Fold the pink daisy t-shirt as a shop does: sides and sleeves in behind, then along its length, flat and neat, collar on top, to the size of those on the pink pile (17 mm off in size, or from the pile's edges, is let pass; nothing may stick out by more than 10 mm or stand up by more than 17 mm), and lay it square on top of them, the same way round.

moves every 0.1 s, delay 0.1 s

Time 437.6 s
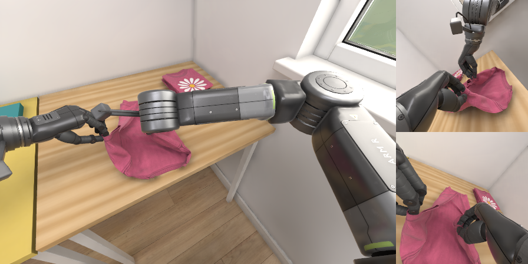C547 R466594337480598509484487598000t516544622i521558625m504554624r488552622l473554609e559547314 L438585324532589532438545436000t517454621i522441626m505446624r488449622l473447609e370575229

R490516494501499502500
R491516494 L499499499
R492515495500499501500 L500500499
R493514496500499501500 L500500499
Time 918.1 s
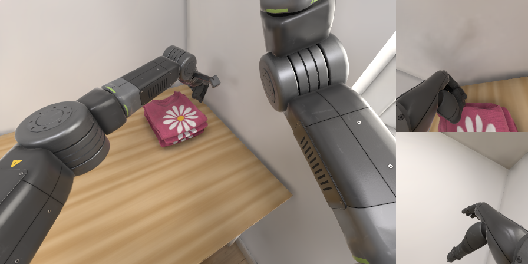C547 R467453345433534566476406524096t515488623i521604625m504606626r487607622l472603603e539530310 L504597384498600510448507415000t521456580i517453624m506457575r490460566l477461560e449552294

L500502497
L500503496
L500504496
L500504496
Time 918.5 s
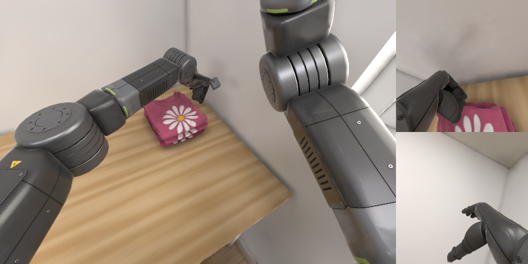C547 R467453345433534566476406524096t515488623i521604625m504606626r487607622l472603603e539530310 L505598383498600510448507415000t521456580i517453624m506457575r490460566l477461560e448553294

L500504497
L499505498
L499505498
L498505498
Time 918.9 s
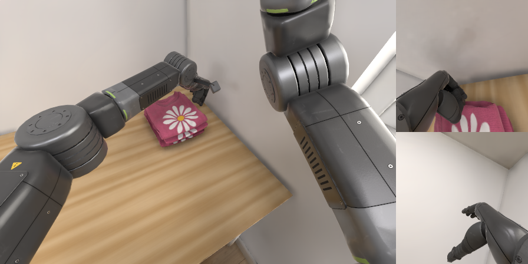C547 R467453345433534566476406524096t515488623i521604625m504606626r487607622l472603603e539530310 L505601383498600509448507415000t521456580i517453624m506457575r490460566l477461560e447554294

L498505498
L498505498
L498504497
L498503497
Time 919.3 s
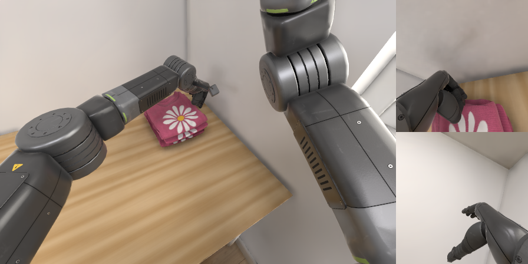C547 R467453345433534566476406524096t515488623i521604625m504606626r487607622l472603603e539530310 L504603383498600510448507415000t521456580i517453624m506457575r490460566l477461560e447556294

L497502497
L497501497
L496500496
L496499496
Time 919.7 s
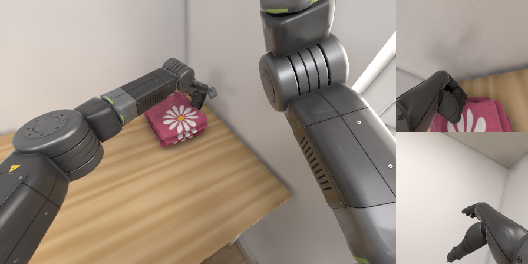C547 R467453345433534566476406524096t515488623i521604625m504606626r487607622l472603603e539530310 L503604382498600510448507415000t521456580i517453624m506457575r490460566l477461560e445556294

L495499496
L496499497
L496499497
L496498497
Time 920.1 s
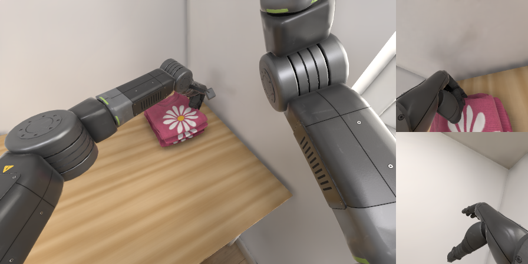C547 R467453345433534566476406524096t515488623i521604625m504606626r487607622l472603603e539530310 L502605381498600510448507415000t521456580i517453624m506457575r490460566l477461560e442557294

L496498497
L497498497
L498499497
L498499497
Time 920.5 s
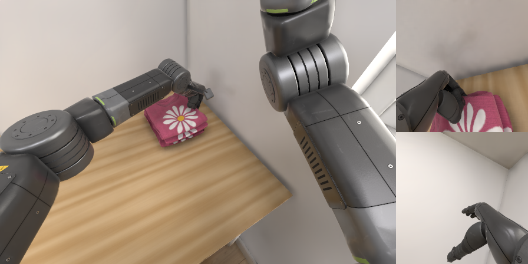C547 R467453345433534566476406524096t515488623i521604625m504606626r487607622l472603603e539530310 L501604381498600510448507415000t521456580i517452624m506457575r490460566l477461560e440557294

L497499497
hold
L498499498i500499500
L499499498
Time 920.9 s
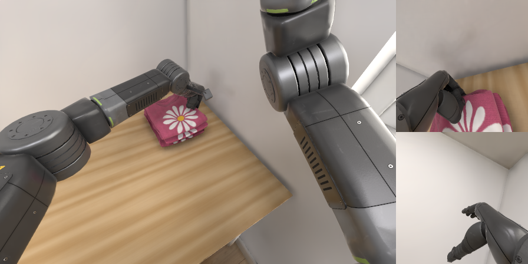C547 R467453345433534566476406524096t515488623i521604625m504606626r487607622l472603603e539530310 L500604380498600510448507415000t521456580i517452624m506457575r490460566l477461560e439557294

hold
Li500502500
Li500503499
hold
